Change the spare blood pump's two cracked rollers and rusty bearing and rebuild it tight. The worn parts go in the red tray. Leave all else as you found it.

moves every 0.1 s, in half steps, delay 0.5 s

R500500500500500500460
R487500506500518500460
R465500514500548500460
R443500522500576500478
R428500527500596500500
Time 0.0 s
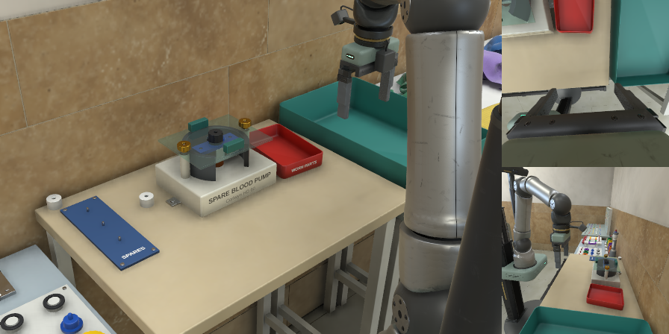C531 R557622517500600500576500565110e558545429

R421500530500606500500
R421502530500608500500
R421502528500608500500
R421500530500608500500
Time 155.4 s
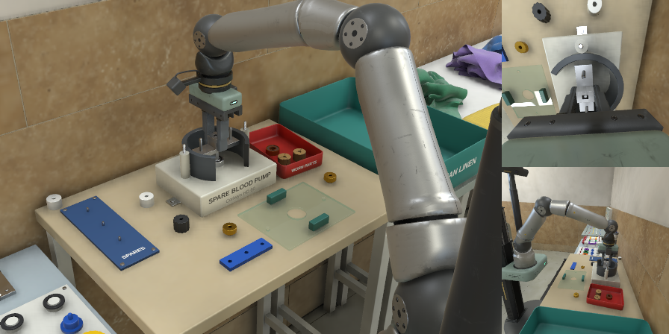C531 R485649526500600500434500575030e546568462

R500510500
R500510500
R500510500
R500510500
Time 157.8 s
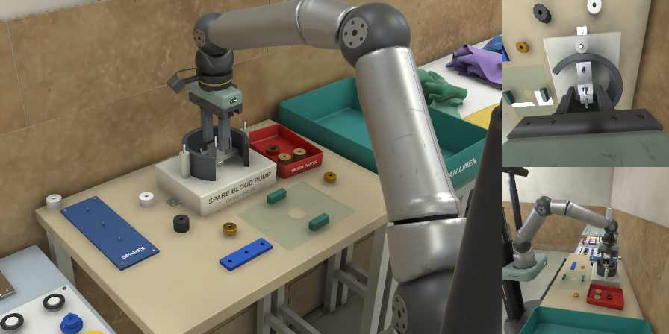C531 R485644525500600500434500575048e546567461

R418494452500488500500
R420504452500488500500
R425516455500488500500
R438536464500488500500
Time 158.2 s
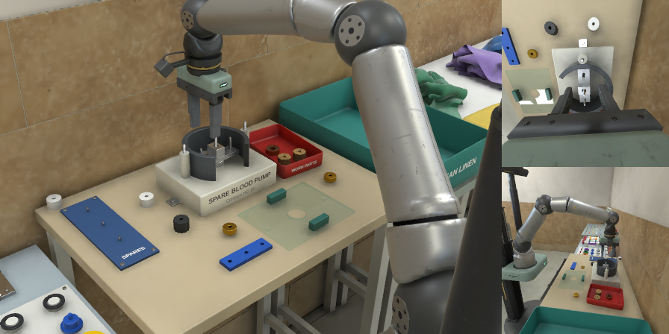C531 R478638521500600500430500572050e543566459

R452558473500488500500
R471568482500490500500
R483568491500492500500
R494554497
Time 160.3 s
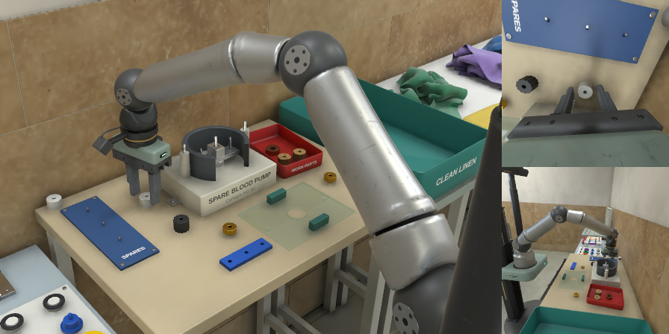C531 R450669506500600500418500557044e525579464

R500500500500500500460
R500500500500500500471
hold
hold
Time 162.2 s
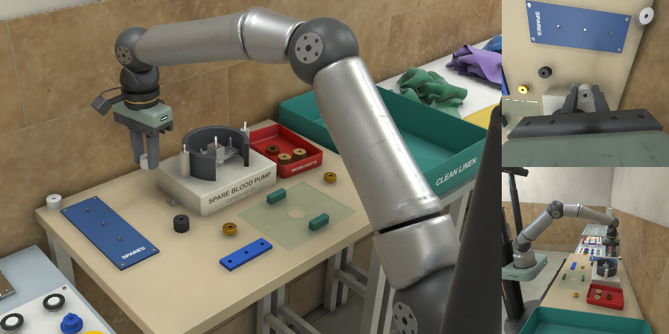C531 R454643508500600500422500563028e529570458

R588508553500510498500
R578514549500508500500e542504514
R560522538500508500500
R542528524
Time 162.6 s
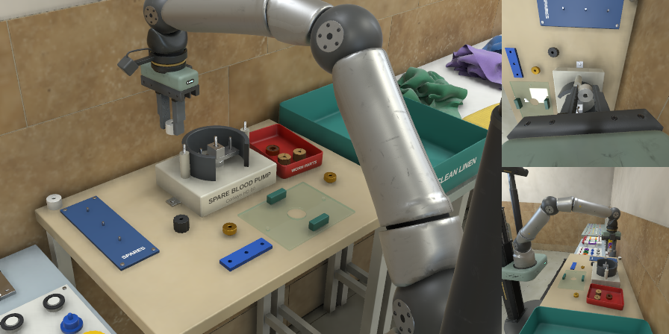C531 R470633518500600500427500569028e539567458

R520532512
R505530505502502500500
R498520500
R500508498500500500500
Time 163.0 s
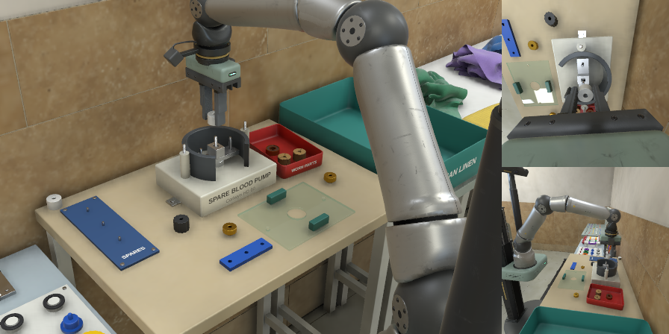C531 R488636529500600500432500574028e547567461

hold
hold
hold
R500502502
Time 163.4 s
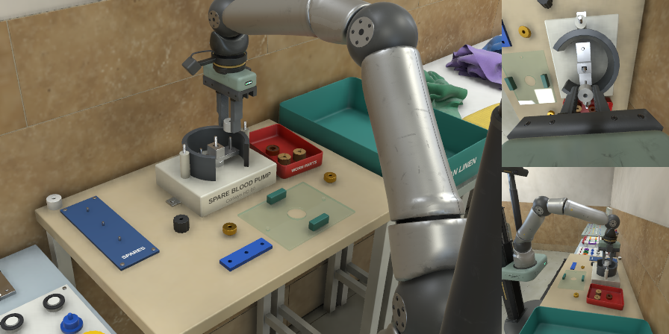C531 R492642531500600500434500575028e548568462

R500506502
R500508500
R500510500
R500512500
R500512500
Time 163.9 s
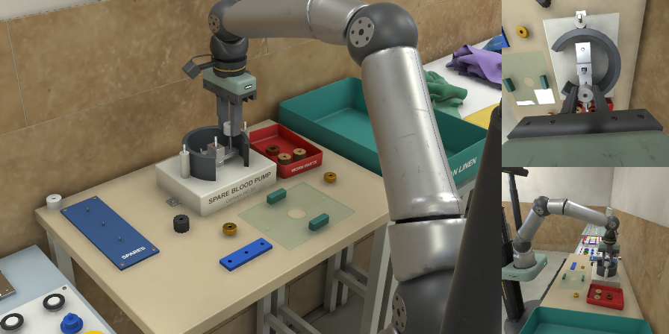C531 R492643531500600500434500575028e548568462

R500510498
R500510500
R500510500
R500512500
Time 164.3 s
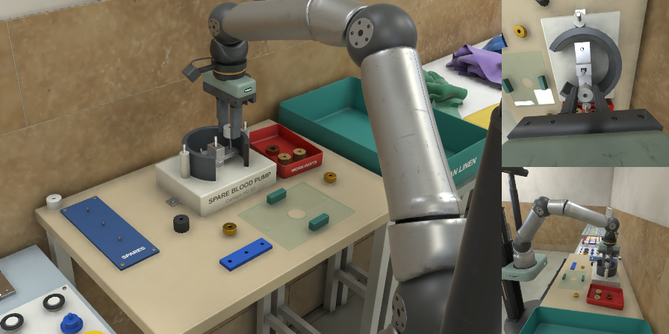C531 R492645531500600500434500575028e548568463

R500512500
R500512500
R500510500
R500510500
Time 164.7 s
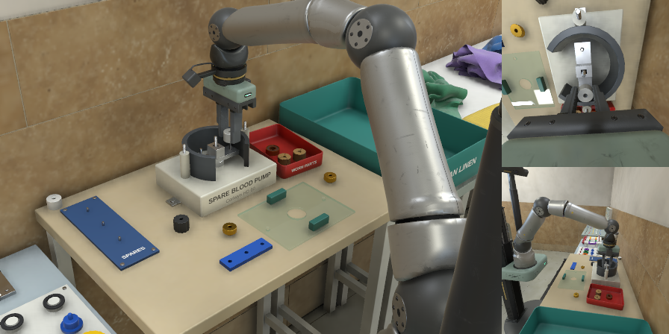C531 R492647531500600500434500575028e548569463

R500512500
R500512500
R500510500
R500508500
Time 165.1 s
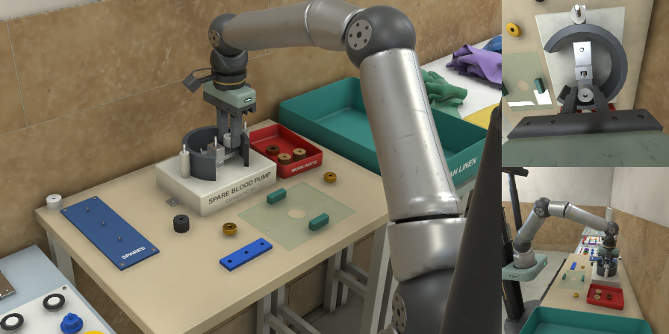C531 R492650531500600500434500575028e548569464

hold
hold
R500500500
hold
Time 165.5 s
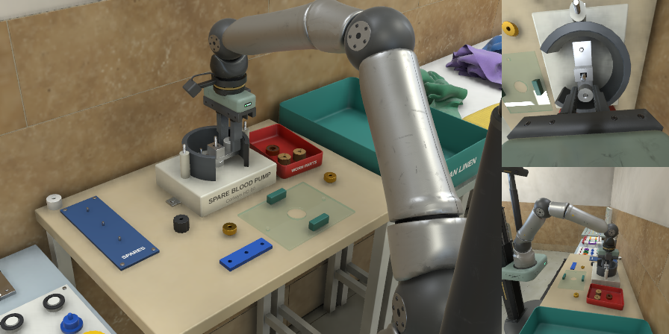C531 R492652531500600500434500575028e548570464

hold
hold
R500500500500500500510
R500500500500500500508
R500498500
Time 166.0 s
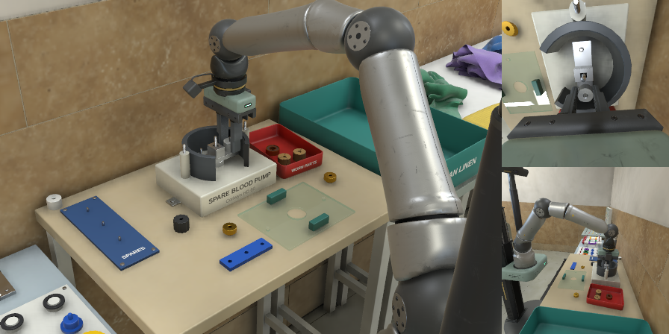C531 R492652531500600500434500575028e548570464

R500480500
R500458500
R498442500
R494440499500504500514
R477452492504514503500
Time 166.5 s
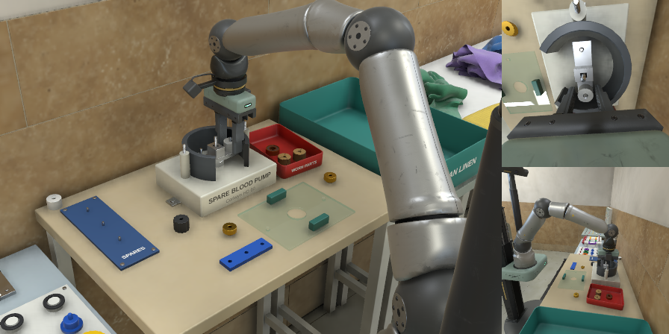C531 R492652531500600500434500575036e548570464

R454468485505524505500
R429480476507534507500
R410488473506542511500
R400492469506544513500
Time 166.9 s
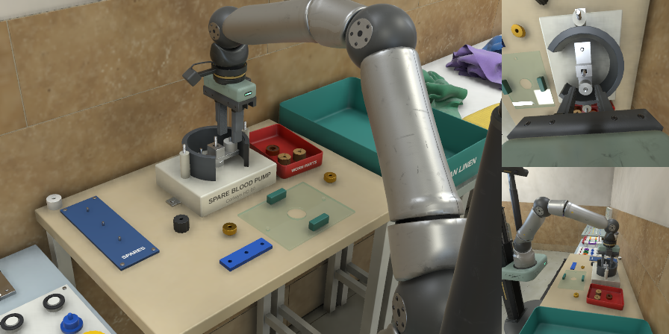C531 R492643531500600500434500575036e548568462

R398494468508546514500
R398494466508546514500
R398496466505548515500
R398500466503548517500
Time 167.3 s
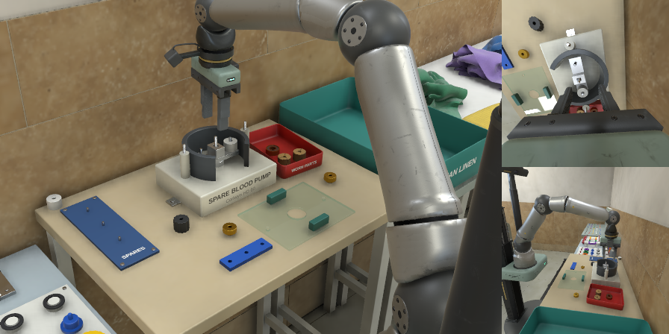C531 R480636527496600505452494587050e541566458

R396502466503546519500
R396506466503546519500
R398510468503546519500
R400518469500544520500
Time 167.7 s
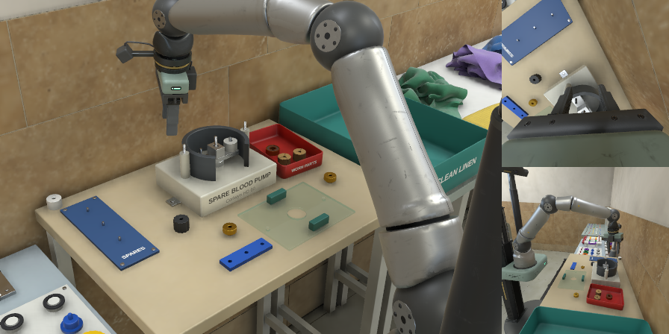C531 R457634520488598513486486598050e530566453

R402528469500544522500
R408542470500544522500
R418554472498544522500
R440562483498538522500
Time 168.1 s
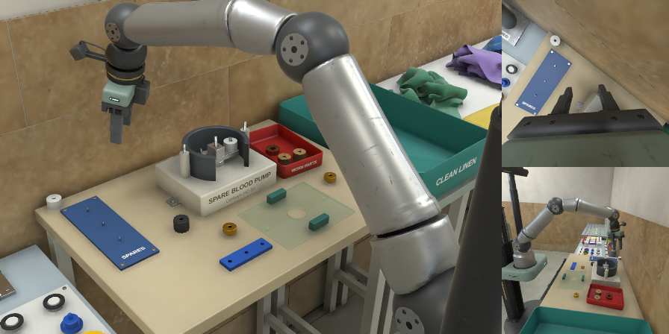C531 R434635513481596520524485596050e517570449

R461562489499530518500
R483550495498518510500
R494536499499506504500
R500520500e502504509
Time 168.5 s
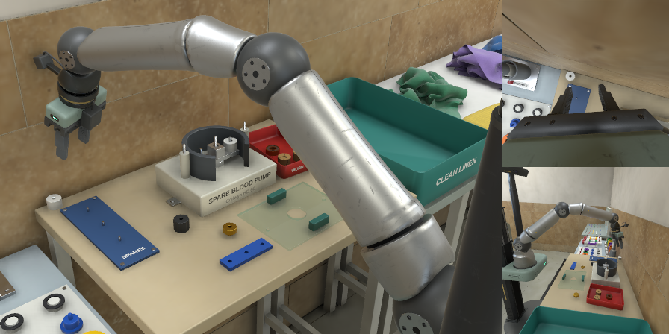C531 R415641507474593527553490584050e507575445

R500508500
hold
hold
R502516498500500500494
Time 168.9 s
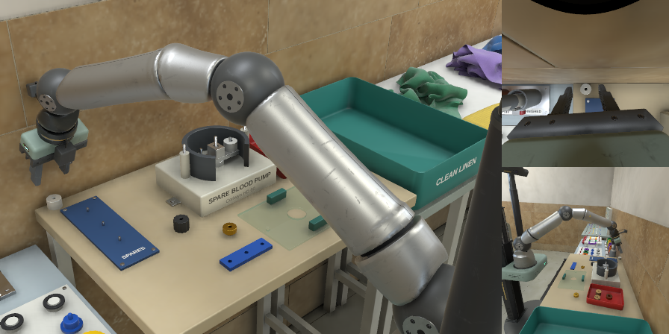C531 R405655504470590532572500570050e500580442

R504532499
R502542498
R502544498
R500538498
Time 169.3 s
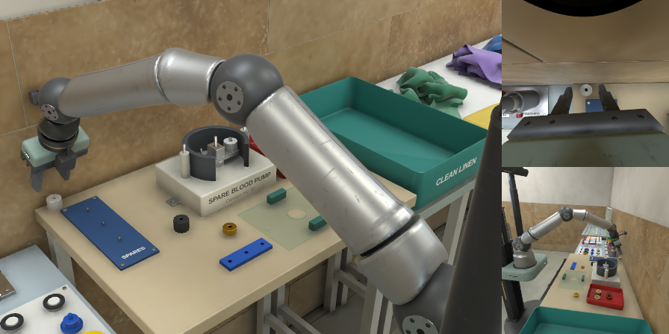C531 R405657504469590532571500570050e500580444

R500530500
R500516500
R500506500
hold
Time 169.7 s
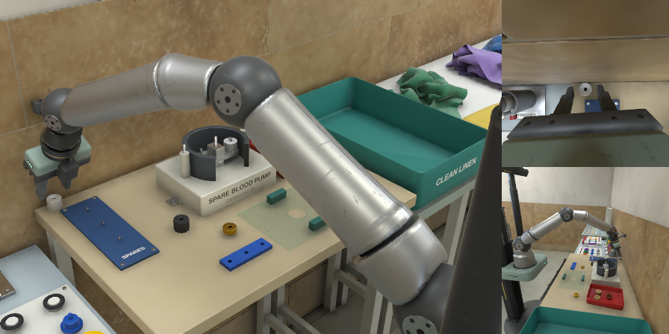C531 R406664503469590532571500570044e499582444

R500500502500500500460
R502500502500500500460
R502500500500500500462
hold
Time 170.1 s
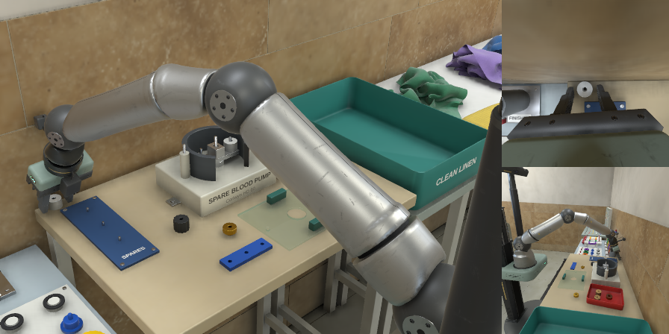C531 R406669503469590532571500570044e498584444

hold
hold
R498480500
R500460500500494500500
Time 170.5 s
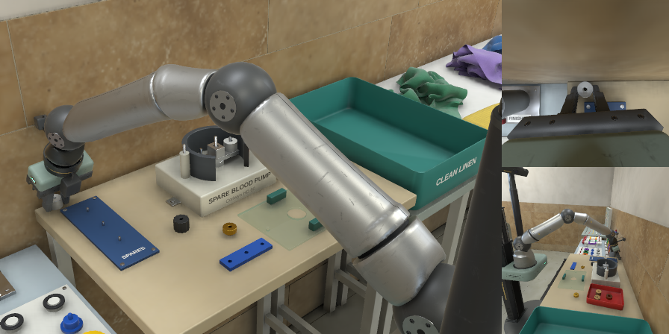C531 R406670503469590532571500570027e498584445

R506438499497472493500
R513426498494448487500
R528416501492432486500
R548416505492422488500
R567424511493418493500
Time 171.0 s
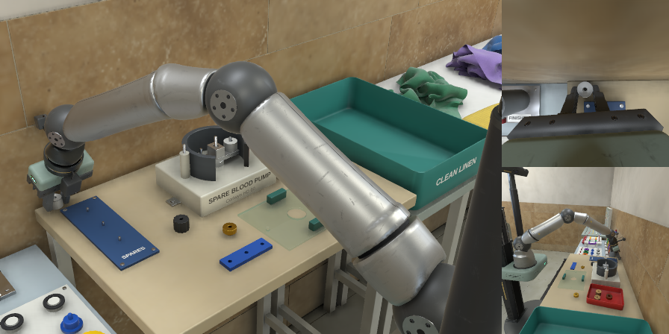C531 R406666503469590532571500570027e500582444

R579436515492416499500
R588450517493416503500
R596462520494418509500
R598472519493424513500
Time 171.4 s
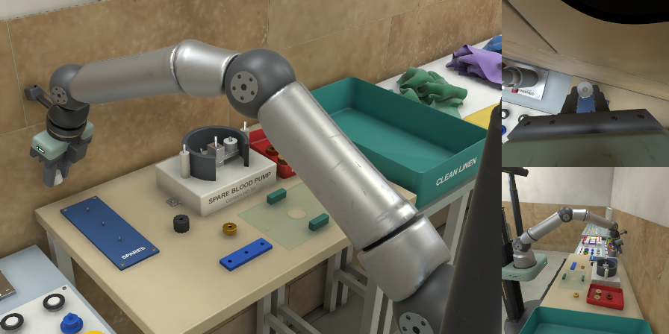C531 R411650503467593515536498593028e510580453

R602480521493432515500
R601486523496456509500
R603490528499480506500
R603494528500492502500e576484508
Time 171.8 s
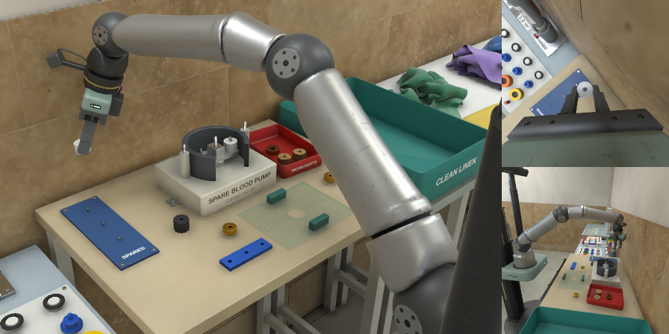C531 R429637507466593489474501596027e526579463

R602500530
R593508526
R579516521
R554530516
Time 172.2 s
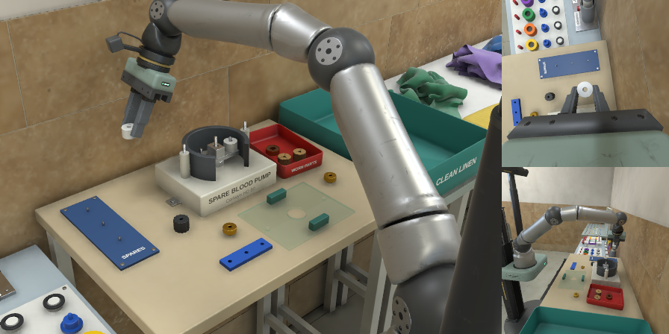C531 R451632512466590472437500578027e542577469

R531538510
R511540504
R502532500
R500520500
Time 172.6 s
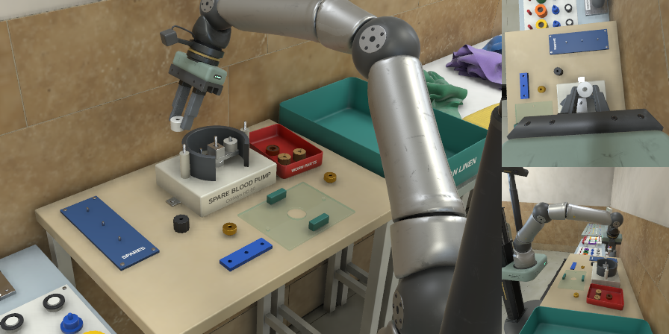C531 R472633518466590472435499576027e556574469

R500508500
hold
hold
hold
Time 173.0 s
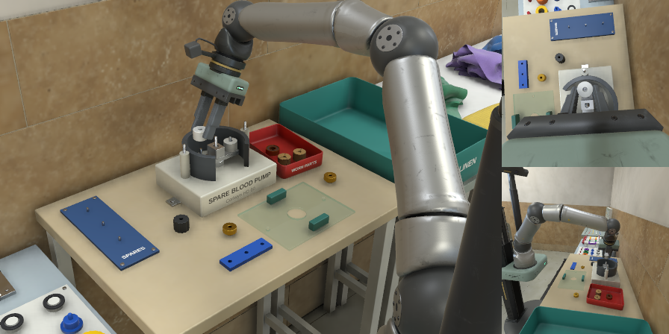C531 R478641519466590471435500576027e559576471

R500502500
R500504500
R500508500
R500510500
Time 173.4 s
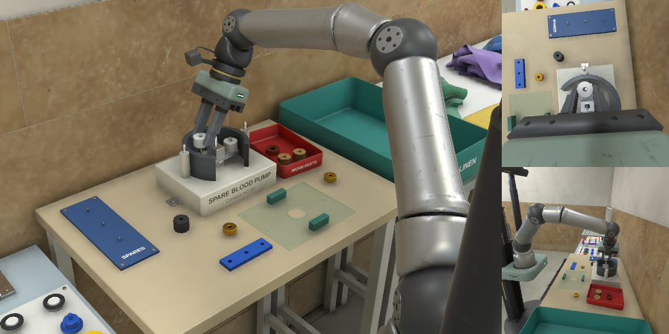C531 R478642519466590471435500576027e559576471

R500512500
R500512500
R500510500
R500510500
R500512500
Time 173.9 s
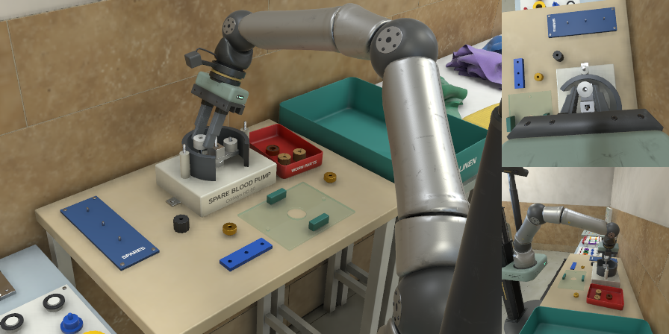C531 R478644519466590471435500576027e559577471

R500512502
R500510502
R500510500
R500512498
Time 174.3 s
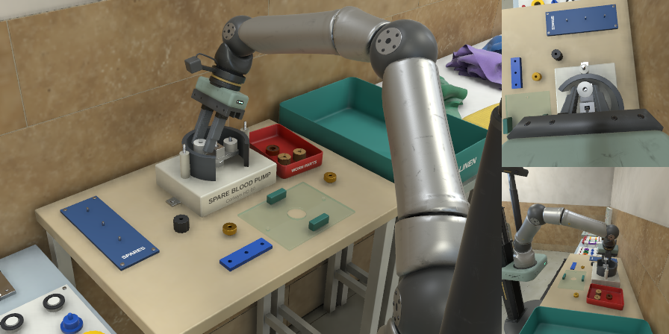C531 R478647519466590471435500576027e559577472

R500512500
R500512500
R500512500
R500510500
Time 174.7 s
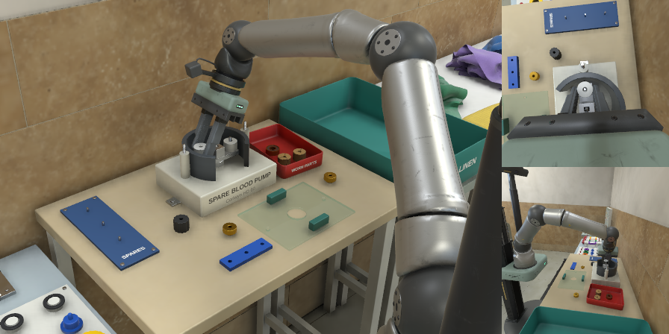C531 R478649520466590471435500576027e559578472

R500510500
hold
R500500500
hold
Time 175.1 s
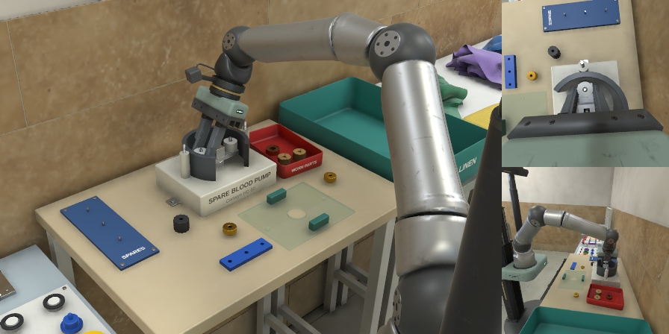C531 R478652519466590471435500576027e559579473

hold
hold
hold
hold
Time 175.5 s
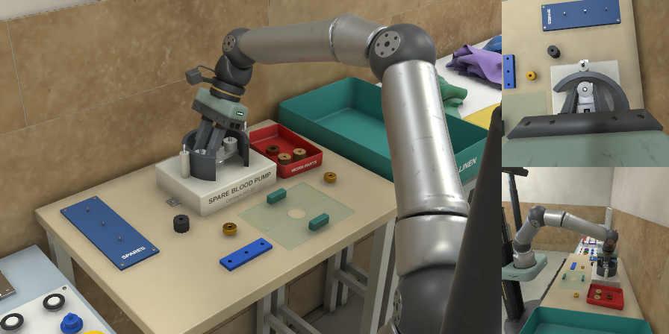C531 R478652519466590471435500576027e559579473

R500500500500500500510
R500500500500500500507
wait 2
R500494502
R500476500
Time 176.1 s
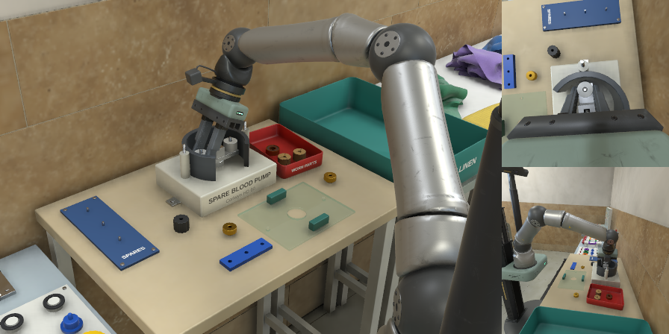C531 R478652519466590471435500576030e559579473

R500458500
R500448498
R503450494502500498517
R511466476505500493500
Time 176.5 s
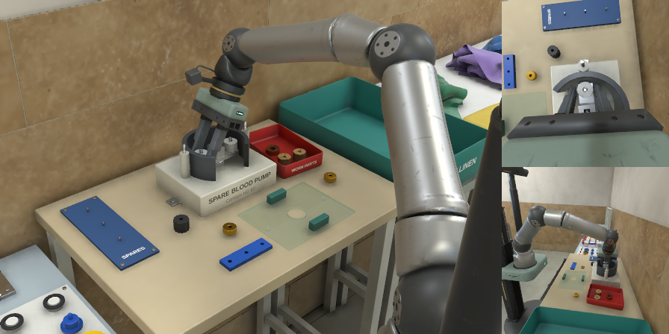C531 R478651520466590471435500576034e559579473

R519482455511498486500
R528492438516498481500
R535496425518500479500
R538498416519500477500
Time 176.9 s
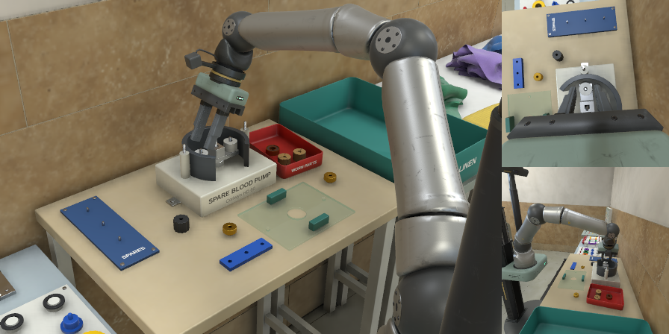C531 R478643519466590472435500576034e559576471

R539498412521498475500
R541502412521498475500
R539506412519498477500
R537512411511498484500
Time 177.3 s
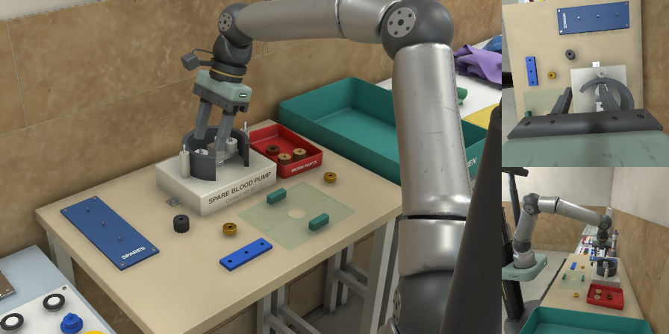C531 R484639506479596482435499576051e561561456

R533522413505500493500
R529538422
R524552435
R516558456
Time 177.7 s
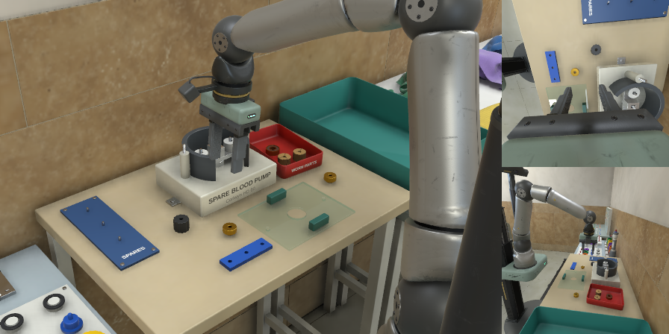C531 R493639486497600498434499575051e559547433

R508556477
R502544490
R501530496
R500516500
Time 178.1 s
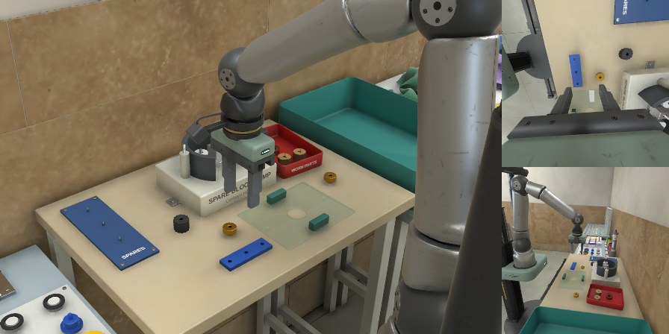C531 R500648469500600501434499575051e558542417

hold
hold
R500514502500500500494e504506521
R500532502
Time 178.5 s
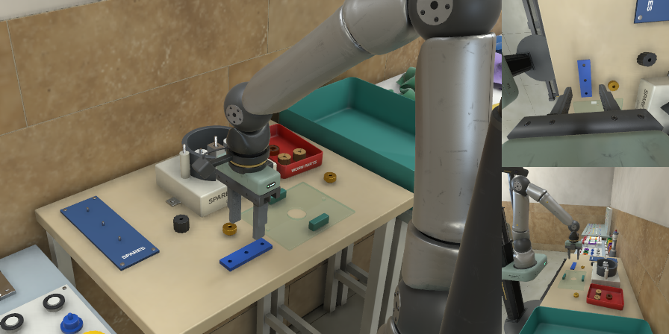C531 R501657466500600500434500575051e558543421

R500542502
R500544500
R500538500
R500528500
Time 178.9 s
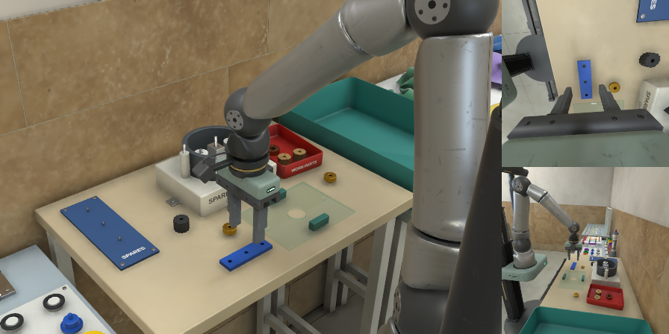C531 R501659466500600500434500575047e558544424

R500514500
R500506500
hold
R500500500
